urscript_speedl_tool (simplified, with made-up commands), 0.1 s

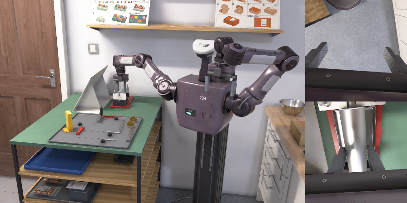R -227 667 2195, 0 100 0, 100 0 -6, 40. L 308 395 1304, 0 100 0, 82 0 -57, 110. Base. Camera 779, 1 33 95, 100 -2 0

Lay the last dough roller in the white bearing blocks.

right: speedl(in_tool([-0.005, 0.002, 0.003, 0.00, 0.00, 0.00]), a=5)
right: rq_move(129)
left: speedl(in_tool([0.000, 0.000, 0.000, 0.00, 0.00, 0.00]), a=5)
left: rq_move(0)
set_base([0.000, 0.000, 0.00])
